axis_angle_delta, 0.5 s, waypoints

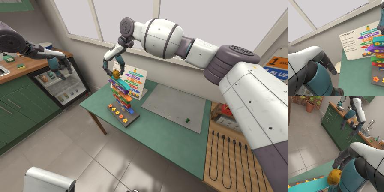R 615 305 420, 0 -1 -100, -29 96 -1, 46, tips 21 25 153, 34 91 155, 9 92 155. L 510 568 438, 0 0 -100, -98 -18 0, 26, tips 22 -26 153, 22 -90 155, 9 -55 93. Base. Head 12 46. Camera 132 17 751, 68 15 -71, 22 -98 0

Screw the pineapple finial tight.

right position: 0.1 -0.1 -0.1; rotation: -0.02 0.03 1.00 25.7; gripper: 4.7; thumb: 0.0 0.0 0.0; middle: 0.0 0.0 0.0
left position: 0.0 0.0 0.0; rotation: -0.95 0.19 -0.23 0.1; gripper: 2.6; thumb: 0.0 0.0 0.0; index: 0.0 0.0 0.0; middle: 0.0 0.0 0.0
base: 0.0 0.0 0.0
head: -0.1 0.0
